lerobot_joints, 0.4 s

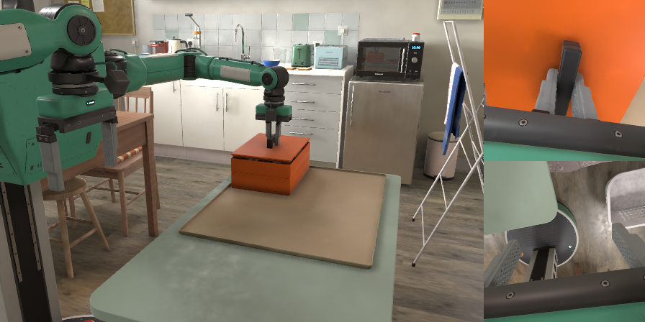R joints 112 60 -91 127 -71 98 -112, 431 -254 291, 0 0 -100, 0 -100 0, 110. L joints 85 87 -88 104 89 -87 109, 473 559 132, 0 0 -100, 100 3 0, 17. Torso joints 585. Base. Camera 895 -741 510, -36 88 -31, 93 38 0
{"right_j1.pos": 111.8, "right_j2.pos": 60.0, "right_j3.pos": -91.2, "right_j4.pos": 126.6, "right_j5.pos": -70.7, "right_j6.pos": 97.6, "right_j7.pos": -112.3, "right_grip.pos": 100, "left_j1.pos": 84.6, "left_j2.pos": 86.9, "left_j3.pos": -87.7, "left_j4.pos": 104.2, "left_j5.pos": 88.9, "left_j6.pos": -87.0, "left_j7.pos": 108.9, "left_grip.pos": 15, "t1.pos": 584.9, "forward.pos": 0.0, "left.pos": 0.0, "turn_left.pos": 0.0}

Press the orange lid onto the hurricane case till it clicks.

{"right_j1.pos": 111.7, "right_j2.pos": 59.9, "right_j3.pos": -91.2, "right_j4.pos": 126.5, "right_j5.pos": -70.7, "right_j6.pos": 97.6, "right_j7.pos": -112.3, "right_grip.pos": 100, "left_j1.pos": 83.5, "left_j2.pos": 86.7, "left_j3.pos": -88.2, "left_j4.pos": 103.9, "left_j5.pos": 88.5, "left_j6.pos": -85.5, "left_j7.pos": 108.8, "left_grip.pos": 9, "t1.pos": 585.0, "forward.pos": 0.0, "left.pos": 0.0, "turn_left.pos": 0.0}
